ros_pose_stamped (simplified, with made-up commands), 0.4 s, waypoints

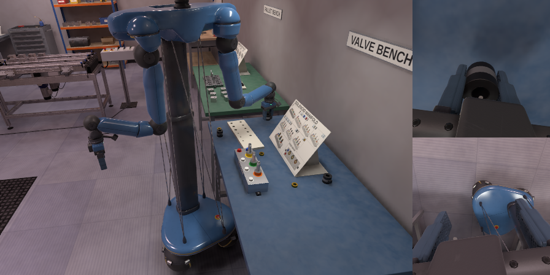R 43 -513 153, 0 0 -100, -99 12 0, 94. L 5 616 70, 0 0 -100, 11 99 0, 42. Base. Camera 1294 -594 959, -75 41 -52, 50 87 -3
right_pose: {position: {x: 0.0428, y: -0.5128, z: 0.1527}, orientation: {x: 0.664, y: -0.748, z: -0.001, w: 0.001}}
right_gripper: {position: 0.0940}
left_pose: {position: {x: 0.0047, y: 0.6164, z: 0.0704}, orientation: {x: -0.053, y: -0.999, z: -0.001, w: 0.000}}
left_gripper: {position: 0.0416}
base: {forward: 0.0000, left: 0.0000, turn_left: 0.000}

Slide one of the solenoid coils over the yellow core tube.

right_pose: {position: {x: 0.0432, y: -0.5134, z: 0.1523}, orientation: {x: 0.664, y: -0.748, z: -0.001, w: 0.001}}
left_pose: {position: {x: 0.0620, y: 0.5732, z: 0.0977}, orientation: {x: -0.414, y: -0.910, z: 0.003, w: -0.001}}
left_gripper: {position: 0.0315}
